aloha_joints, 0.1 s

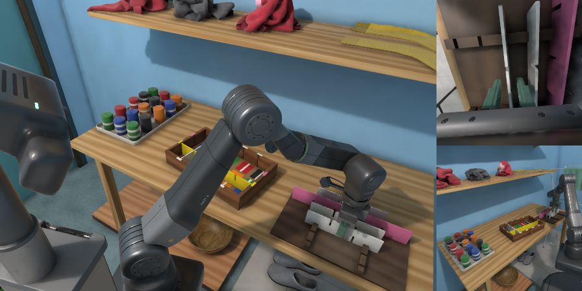R joints 58 44 69 0 66 -130, 313 -529 48, 0 0 -100, 95 -30 0, 26. Torso joints 322. Base. Camera -315 -293 768, 78 19 -60, 24 -97 1
[1.005, 0.774, 1.210, -0.004, 1.153, -2.267, 0.24, 0.322, 0.000, 0.000, 0.000]

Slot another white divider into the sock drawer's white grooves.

[1.005, 0.774, 1.209, -0.004, 1.153, -2.267, 0.04, 0.322, 0.000, 0.000, 0.000]
